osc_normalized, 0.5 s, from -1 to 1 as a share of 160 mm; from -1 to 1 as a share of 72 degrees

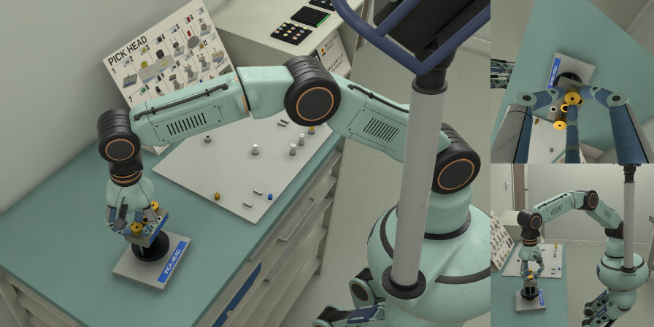R 358 534 163, 0 1 -100, 98 21 0, 28, tips 0 -22 147, 19 11 146, -19 11 146. Base. Camera -285 889 1041, 49 -52 -70, -72 -69 1

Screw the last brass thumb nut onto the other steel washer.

[0.001, -0.002, 0.001, 0.002, -0.001, 0.781, 0.60, 0.000, 0.000, 0.000, 0.000, 0.000, 0.000, 0.000, 0.000, 0.000, 0.000, 0.000, 0.000]
